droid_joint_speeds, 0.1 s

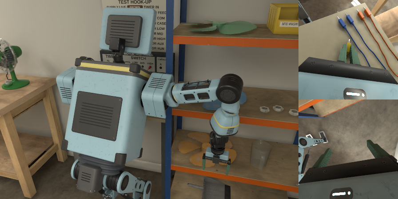R joints 50 116 -97 125 -126 19 -146, 104 -545 713, 0 -1 -100, 0 -100 1, 110. L joints 124 32 -117 91 109 -104 -159, 429 266 839, -54 39 -74, 58 81 1, 11. Torso joints 379. Base. Camera -915 -597 1611, 83 34 -44, 37 -93 -3

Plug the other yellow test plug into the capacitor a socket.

[0.00, 0.00, 0.01, 0.00, 0.01, 0.01, 0.00, 0.00, 0.10, 0.34, 0.09, 0.95, 0.11, 0.06, 0.65, 1.00, 0.000, 0.000, 0.000, 0.00]
